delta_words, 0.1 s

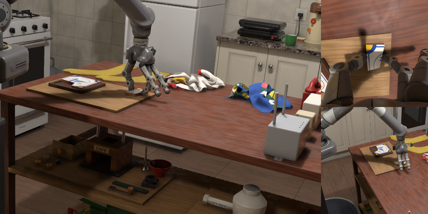R -47 524 1924, 1 100 -1, 81 -1 -59, 40, tips 0 -33 176, 30 122 159, 0 30 178, -30 122 159. Camera 560, 2 30 96, 100 -8 0

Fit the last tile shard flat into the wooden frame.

R left 1 up 5 away 1 close 16t500508497i500492506m500486495r500492506
